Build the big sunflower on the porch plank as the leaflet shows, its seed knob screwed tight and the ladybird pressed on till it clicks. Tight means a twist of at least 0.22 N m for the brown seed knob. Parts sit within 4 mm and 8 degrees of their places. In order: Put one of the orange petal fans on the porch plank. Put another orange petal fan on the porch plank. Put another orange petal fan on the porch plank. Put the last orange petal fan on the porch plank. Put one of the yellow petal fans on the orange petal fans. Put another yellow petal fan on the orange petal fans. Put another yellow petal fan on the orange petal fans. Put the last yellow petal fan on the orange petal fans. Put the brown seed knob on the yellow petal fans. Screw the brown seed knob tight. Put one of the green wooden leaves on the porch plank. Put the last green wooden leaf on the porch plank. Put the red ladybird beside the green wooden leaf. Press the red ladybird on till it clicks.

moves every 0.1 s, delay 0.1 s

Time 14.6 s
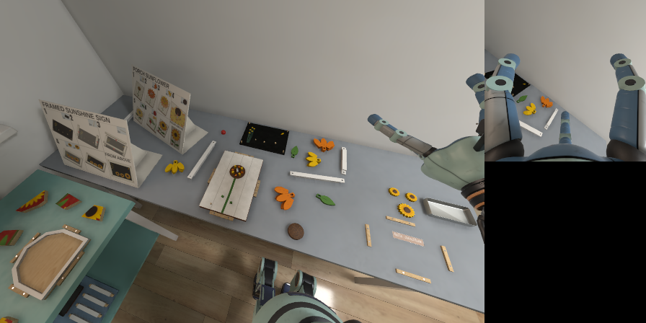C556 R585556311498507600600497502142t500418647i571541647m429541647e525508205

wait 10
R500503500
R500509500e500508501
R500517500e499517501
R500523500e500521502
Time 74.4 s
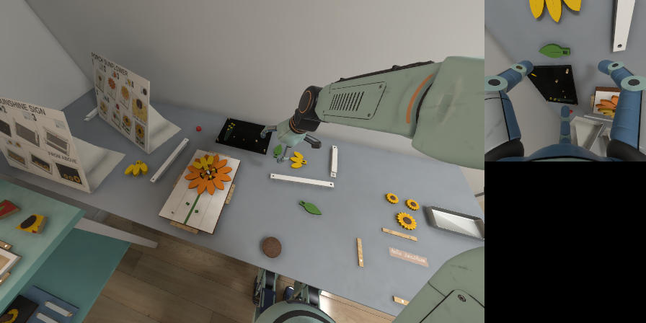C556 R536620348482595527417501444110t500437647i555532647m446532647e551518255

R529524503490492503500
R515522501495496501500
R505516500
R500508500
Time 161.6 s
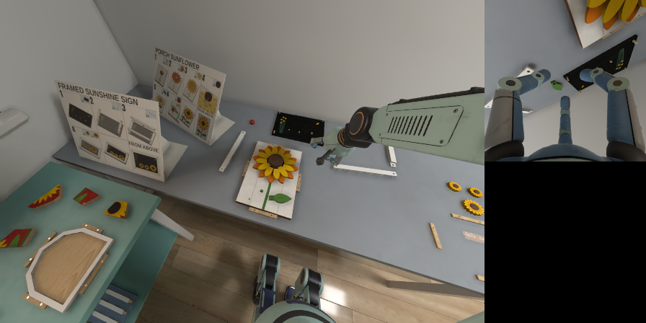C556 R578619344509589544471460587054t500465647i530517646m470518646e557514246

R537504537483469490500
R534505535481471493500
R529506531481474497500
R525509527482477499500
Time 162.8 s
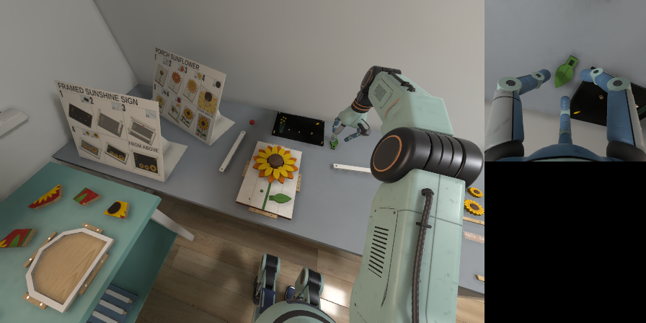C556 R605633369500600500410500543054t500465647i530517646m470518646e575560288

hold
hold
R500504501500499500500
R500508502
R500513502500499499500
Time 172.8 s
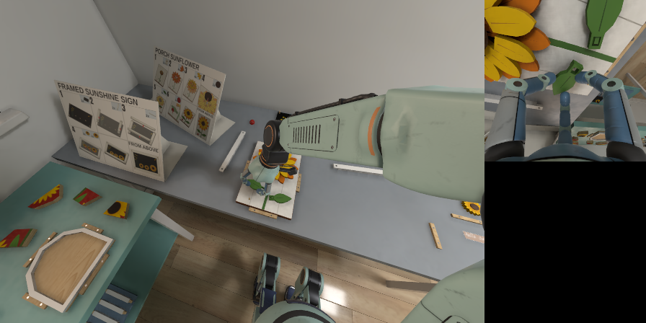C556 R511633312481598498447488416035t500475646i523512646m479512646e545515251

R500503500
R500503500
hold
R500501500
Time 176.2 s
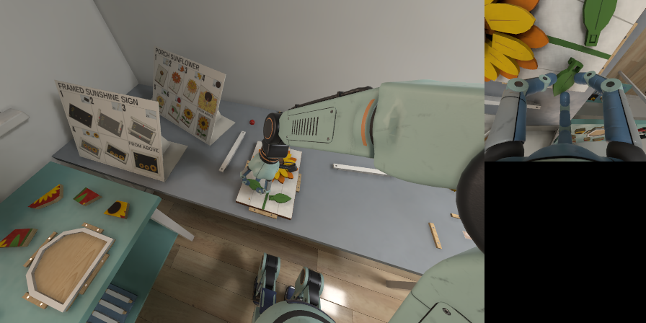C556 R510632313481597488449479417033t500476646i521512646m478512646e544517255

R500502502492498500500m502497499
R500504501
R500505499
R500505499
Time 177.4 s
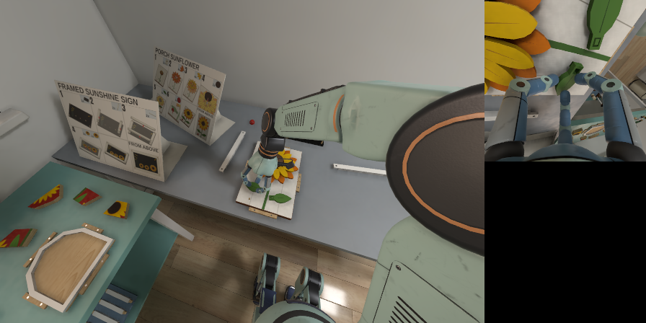C556 R511635313481595475451469419027t500480645i521514646m483510644e543522262

R500500500m502499500
Rt500503499
hold
hold
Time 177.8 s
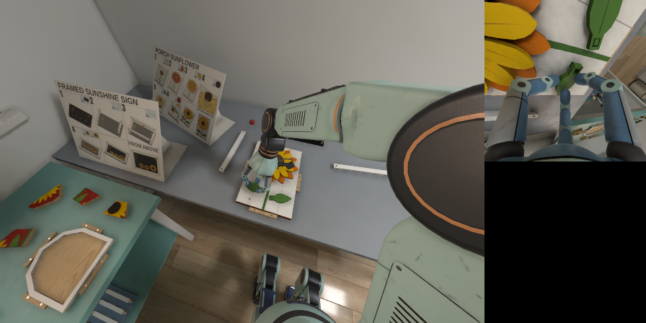C556 R511635313481595475451469419024t500481645i520514646m485508644e543522262

R500500500i495495498
hold
hold
hold
hold
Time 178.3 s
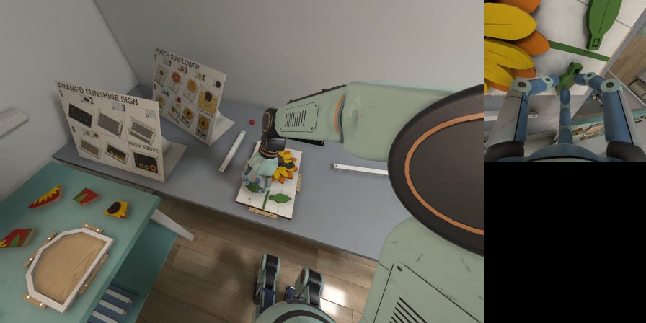C556 R511635313481595476451469419023t500481645i520513646m486508644e543522262

Rt500500499i497496498m499501500
Rt500494501i502499500m493504502
Rt500488501i507502500m487507502
Rt500488501i509503501m487507502
Rt500492501
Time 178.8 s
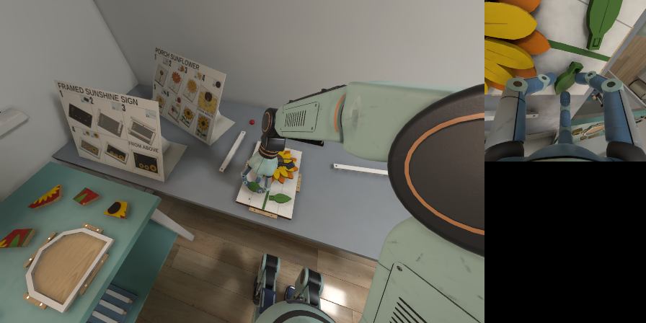C556 R511635313481595476451469419038t500473646i523514646m478513646e543522262

Rt500495501
Rt500496501
Rt500496501
Rt500496501
R499501500t500495501
hold
R499500501t500495501
hold
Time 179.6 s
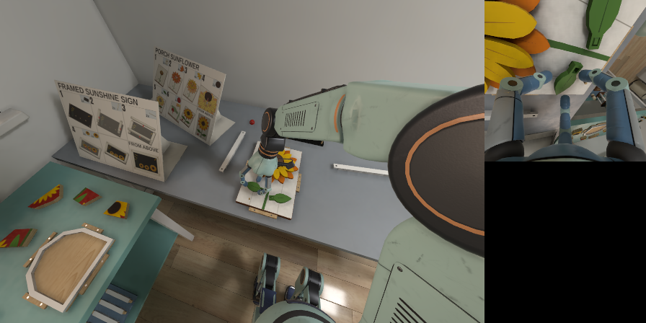C556 R511635313481595476451469418049t500468646i528516646m472516646e543522262

Rt500496501
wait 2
R500500500
R500498500
R500496500t500497501
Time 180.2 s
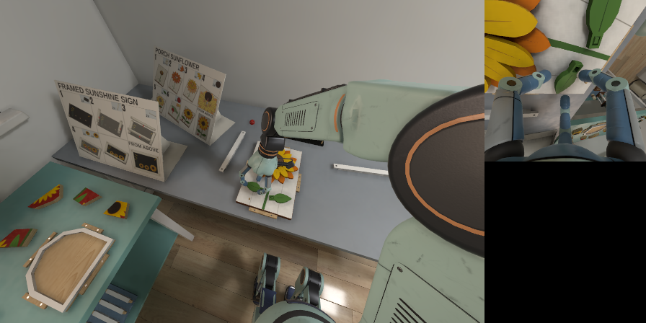C556 R510634313481595476451469418051t500466647i528516646m472516646e543522262

R500494500t500500501
R500494499t500503500
R500495498t500503499
R499496497
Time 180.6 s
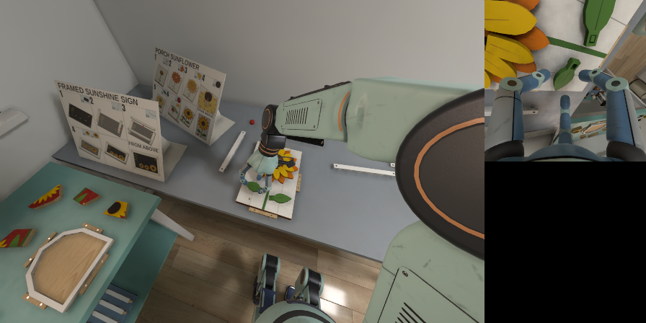C556 R510632313481595476451469418051t500465647i528516646m472516646e543521261

R499496496
R500496496
R500496496
R499498495
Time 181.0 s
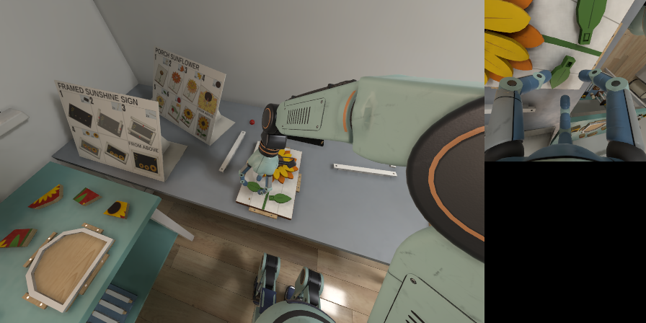C556 R510630311481595476451469419050t500467647i528516646m472516646e544520259

R499499494
R499499494
R499499494
R499499495
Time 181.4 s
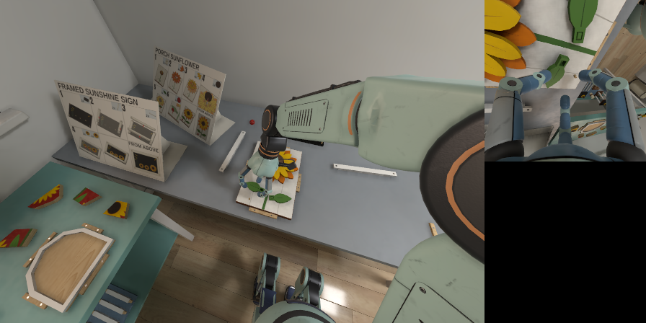C556 R510630308481595476451469418050t500467647i528516646m472516646e544519257

R499499495
R499500495
R499501495
R499502494
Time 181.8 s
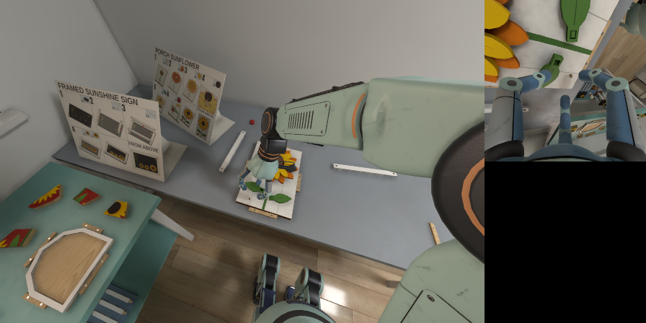C556 R509630307481595476451469418050t500467647i528516646m472516646e544518256

R499501494
R500501495
R500502497
R500503499
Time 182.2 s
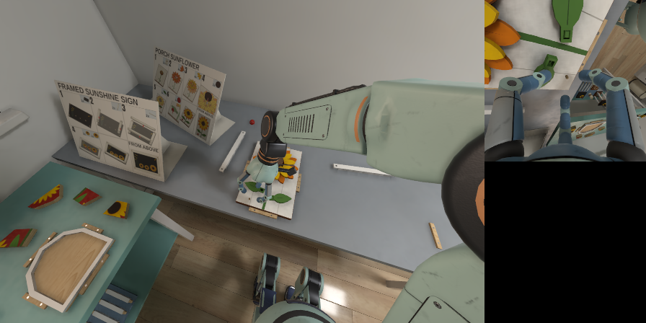C556 R509630304481595476451469418050t500467647i528516646m472516646e544517254

R500504500
R501504500
R502505500
R502505500
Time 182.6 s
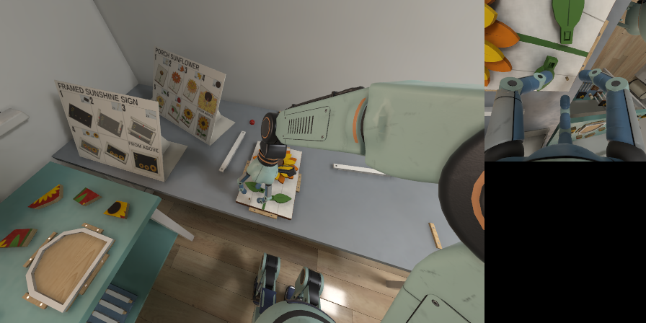C556 R509631304481595476451470418048t500469646i528516646m472516646e544517255

Rt500496502
hold
Rt500493503
Rt500492503
Rt500491503
Rt500490503
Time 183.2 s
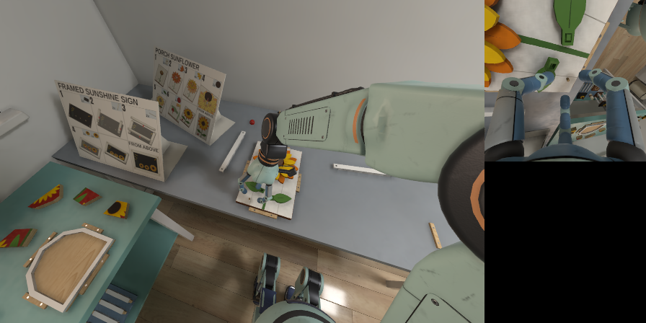C556 R510632305481595476451470418047t500471646i528516646m472516646e544518255

R500500500500500500500t500490503
Rt500489503
Rt500497500
Rt500504498
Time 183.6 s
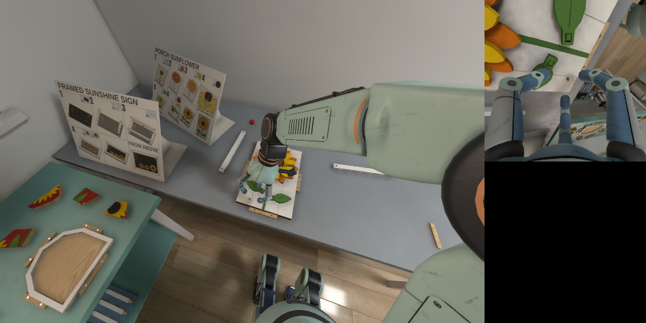C556 R510631305481595477451470418053t500462648i528516646m472516646e544517254

Rt500505498
hold
hold
R500495500
R500489501500501500500t500504500i496498500m504498500
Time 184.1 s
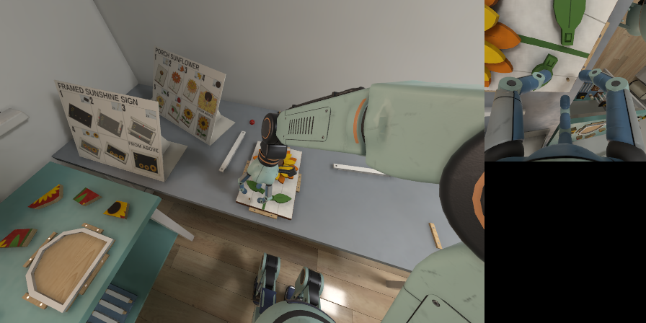C556 R510631305481595476451470418050t500467646i528516646m472516646e544517255

R500480502504506499500
R500474504508513498500t500504500i496498500m504498500
R501474507514524497500t500501500
R502480511520532498500t500505499i494496498m506496498
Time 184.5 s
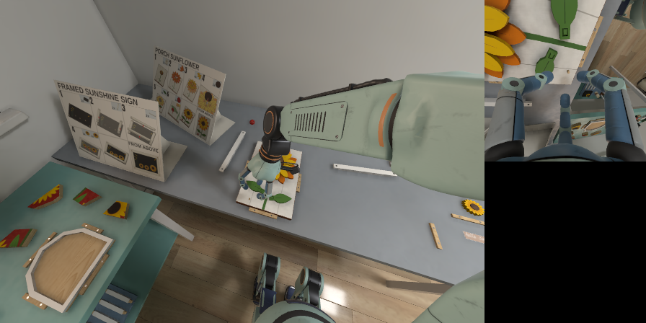C556 R510624306481597484443476422042t500470646i525514646m475514646e546514248

R502485512522535501500t500501500i498499500m502499500
R501489511521534504500t500504499i494497498m506497498
R500494508516526505500t500500501i502501501m498501501
R500496506512518504500
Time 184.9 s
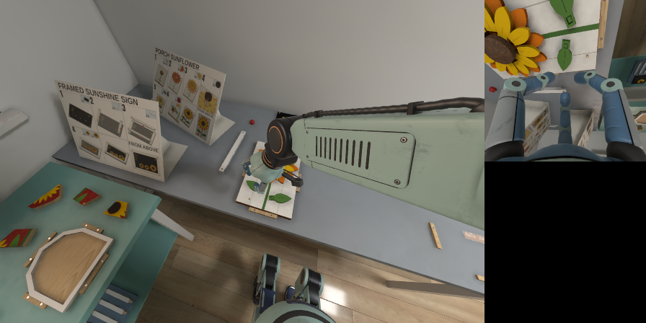C556 R510617312483595527409495459032t500474646i520512645m480512645e551508229

R500497504508512504500
R500499503506509504500
R501500502504506502500
hold
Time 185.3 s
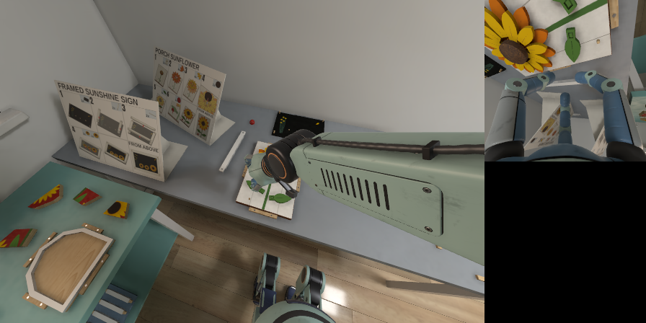C556 R510616314483590539404494473037t500473647i523513646m477513646e552507227

R500500500
hold
hold
B508503500
B521509500
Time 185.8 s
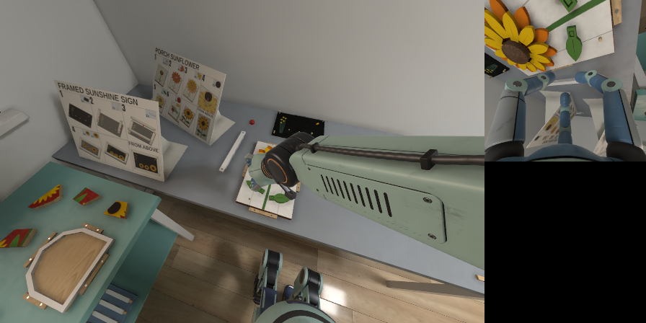C556 R511615315484590541403494475037t500473647i523513646m477513646e552507226

B536515500
B545519500
B547520500
B542517501
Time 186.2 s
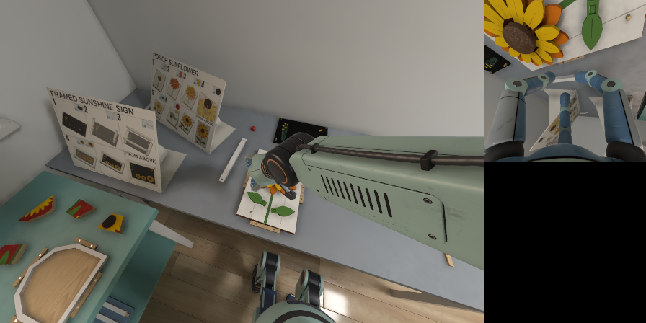C556 R511616315484590541403494475037t500473647i523513646m477513646e552507226

B530512501
B515506500
hold
hold
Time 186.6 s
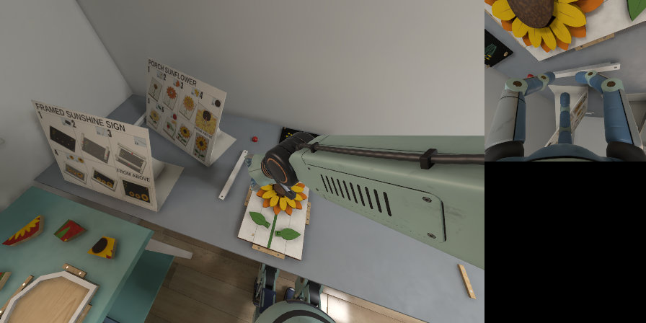C556 R511616314484590541403494475037t500473647i523513646m477513646e552507225

hold
hold
hold
hold
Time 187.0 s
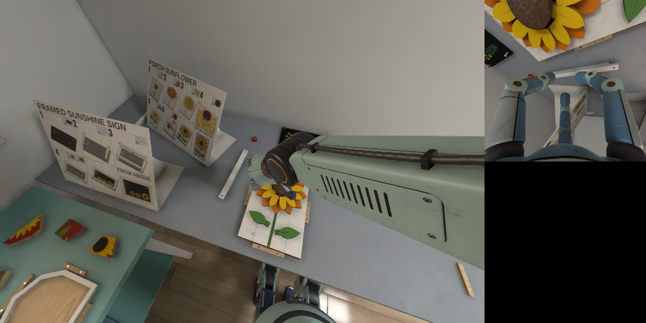C556 R511616315484590541403494475037t500473647i523513646m477513646e552507226

R500501505500503501500
R501501513500506503500
R501502526500511505500
R502503536500516507500
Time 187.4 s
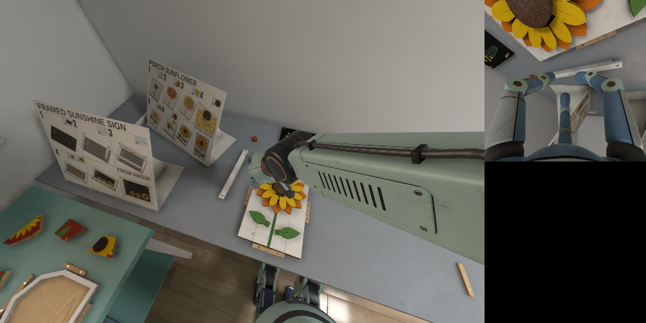C556 R511616317484589542402492479037t500473647i523513646m477513646e552507228

R502505546499521509500
R503505554499525511500
R503505557498526512500
R503504558496527511500
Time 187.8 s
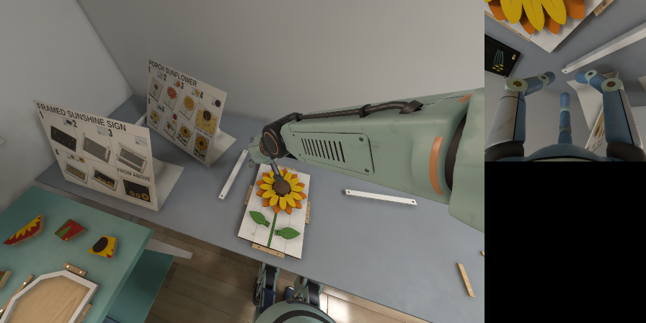C556 R512618336486588545403479509037t500473647i523513646m477513646e547511242

R503504557490526508500
R503504554484524506500
R501504546481521503500
R501505537480517499500
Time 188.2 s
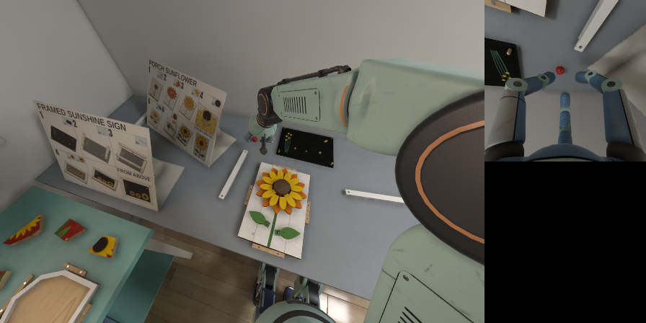C556 R513620360491593535417473549037t500473647i523513646m477513646e542523263

R500508530480513498500
R500513525482511497500
R500519519487508497500
R500524512492506498500
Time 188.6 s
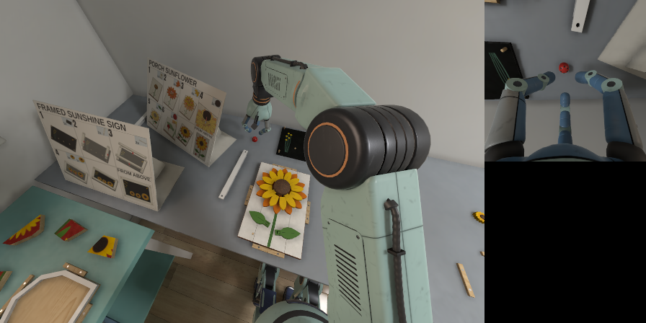C556 R514624373498600508430493571037t500473647i523513646m477513646e535546285

R500522506496503499500
R500516503
R500508501
hold
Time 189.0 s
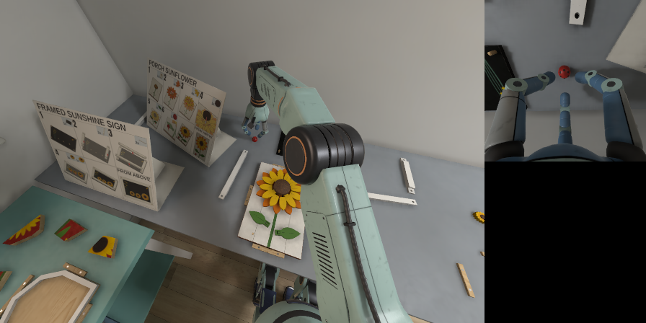C556 R514632376500600499434500575037t500473647i523513646m477513646e533559292

hold
R500499500
hold
hold
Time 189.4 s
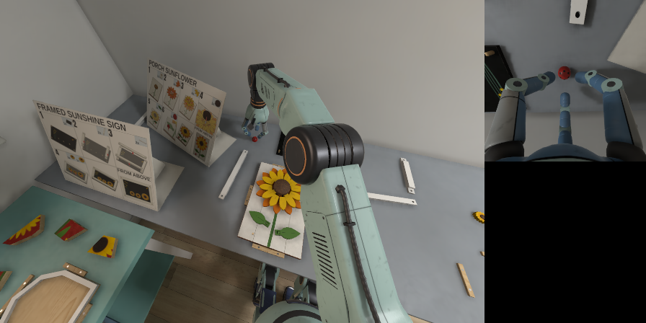C556 R514633376500600500434500575037t500473647i523513646m477513646e533559292

hold
R501504499
R501508499
R501511499500501500500
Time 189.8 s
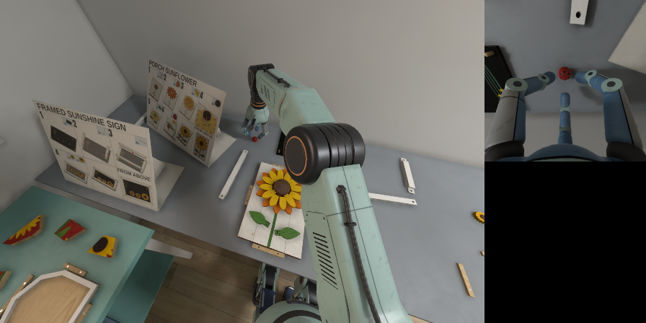C556 R514634376500600500434500575037t500473647i523513646m477513646e533559292

R500514499
R500514499
R500512499
R500508500
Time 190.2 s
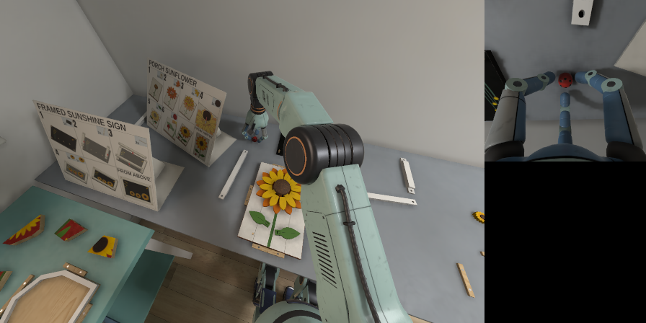C556 R514640376500600500435500576037t500473647i523513646m477513646e533559292

R500505500
hold
R500501500
Rt500507500i495497500m505497500
Rt500513500i490494500m510494500
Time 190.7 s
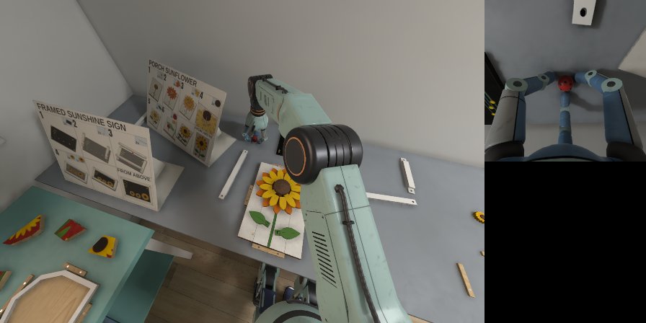C556 R514642376500600500435500576037t500473647i523513646m477513646e533560293

Rt500512500i490494500m510494500
Rt500503499i497498499m503498499
Rt500504497i493496496m507496496
Rt500508495i489494493m511494493
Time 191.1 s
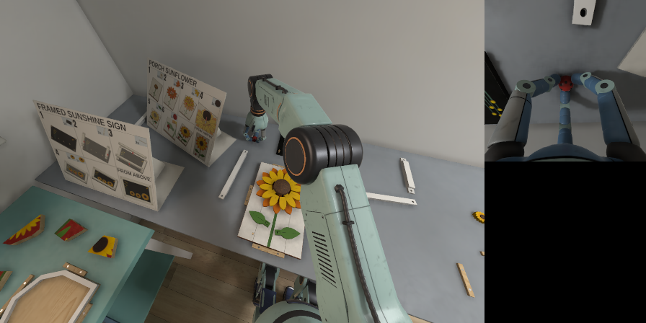C556 R514641376500600500435500576022t500482648i517510648m483510648e533560293

Rt500509495i488494493m512494493
Ri489494494
hold
hold
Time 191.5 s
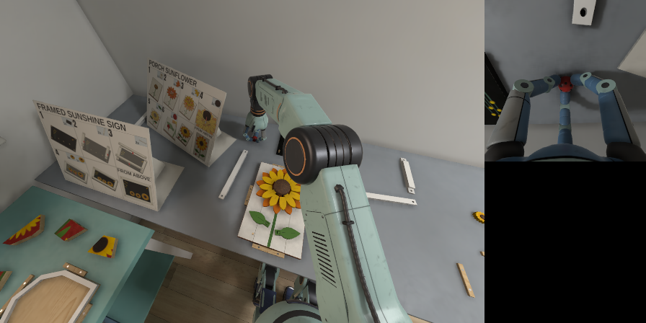C556 R514642376500600500435500576021t500483646i516509646m483509646e533560293

R500494500i489495495
R500486499
R500473497501499500500
R500463494503499501500
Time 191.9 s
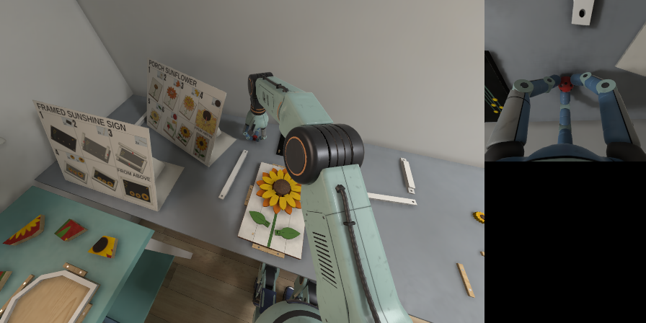C556 R514639375500600500435500576021t500483646i516509646m483509646e533559292

R499463484508498502500
R499469475512497503500
R499478466515496504500
R498488460517495504500
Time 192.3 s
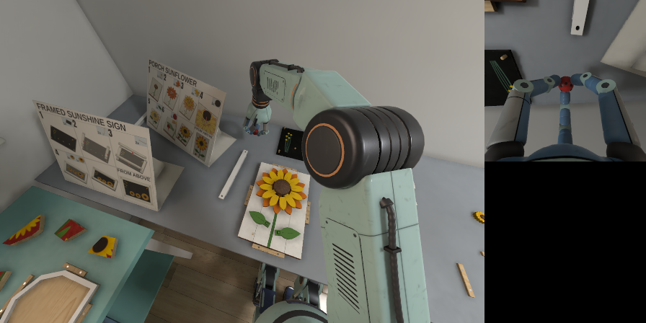C556 R514624369497599511432490573021t500483645i516509646m483509646e537540281

R498495453518494504500
R498498446518493503500
R498499439515493502500
R497500437510492501500
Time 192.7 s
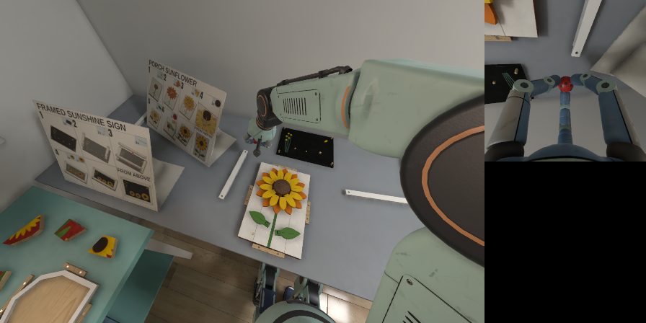C556 R513620351490592538427467560021t500483645i516509646m483509646e543518256

R496501438504492500500
R496502438499492499500
R496502439495492497500
R496502440492492495500
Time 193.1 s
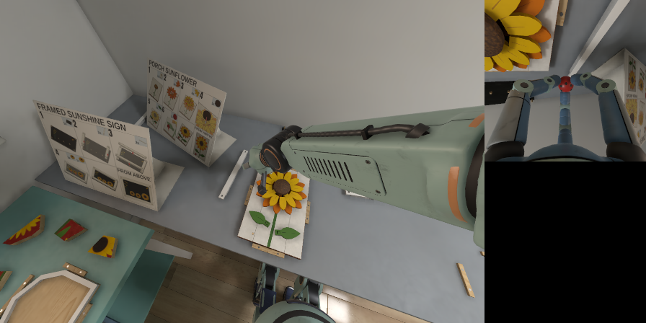C556 R511620324484588545421461548021t500483645i516509646m483509646e549509235

R495502439488492494500
R495503439484492492500
R495505441481491491500
R495508444478492490500
